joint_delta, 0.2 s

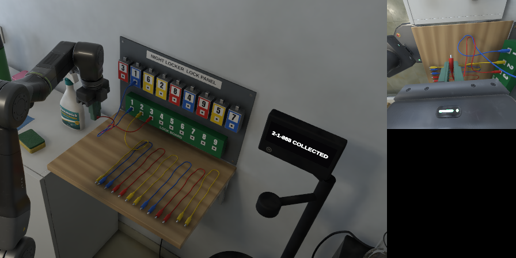R joints 3 24 69 -2 89 -71, 538 -97 1027, -3 -4 -100, 93 -37 -1, 11. Torso joints 320. Base. Camera -433 -445 1858, 76 1 -65, 12 -99 12

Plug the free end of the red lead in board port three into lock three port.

R489495486474442745490
